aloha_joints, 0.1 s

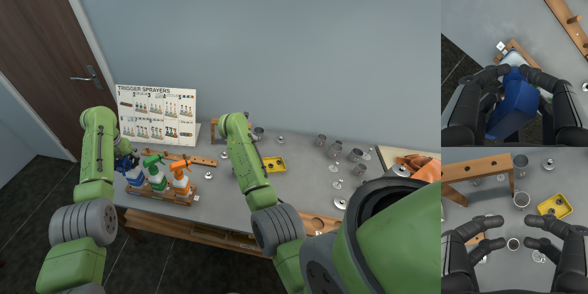R joints 5 -12 78 39 130 93 -79, 622 -338 200, 41 -40 -82, -70 -71 0, 25, tips 18 -21 131, 18 21 131, -18 21 131, -18 -21 131. L joints -6 39 29 34 39 -117 145, 693 129 183, 12 -1 -99, 16 -99 3, 11, tips 18 13 145, 18 -13 146, -18 -13 146, -18 14 146. Torso joints 776. Base. Head -22 48. Camera 109 -30 822, 62 -25 -74, -37 -93 0
[-0.111, 0.689, 0.511, 0.585, 0.684, -2.042, 2.531, 0.08, 0.018, 0.013, 0.145, 0.018, -0.013, 0.146, -0.018, -0.013, 0.146, -0.018, 0.014, 0.146, 0.090, -0.209, 1.360, 0.686, 2.276, 1.620, -1.380, 0.20, 0.018, -0.021, 0.131, 0.018, 0.021, 0.131, -0.018, 0.021, 0.131, -0.018, -0.021, 0.131, 0.776, 0.000, 0.000, 0.000, -0.382, 0.835]

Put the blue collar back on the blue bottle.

[-0.111, 0.716, 0.488, 0.567, 0.677, -2.029, 2.519, 0.00, 0.017, 0.003, 0.140, 0.024, 0.006, 0.137, -0.012, 0.003, 0.139, -0.012, -0.005, 0.137, 0.090, -0.208, 1.360, 0.685, 2.276, 1.620, -1.380, 0.20, 0.018, -0.021, 0.131, 0.018, 0.021, 0.131, -0.018, 0.021, 0.131, -0.018, -0.021, 0.131, 0.776, 0.000, 0.000, 0.000, -0.381, 0.835]
